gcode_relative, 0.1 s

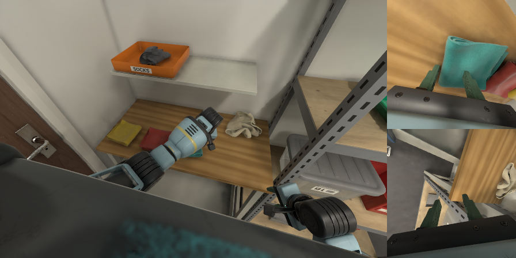R 339 -198 894, 47 14 -87, 73 50 47, 48. L 551 122 838, 15 27 -95, -32 92 21, 53. Base. Head 15 47. Camera 85 21 1443, 66 18 -73, 26 -97 0

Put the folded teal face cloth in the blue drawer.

T2 G91 G1 X0.9 Y-0.5 Z-3.8
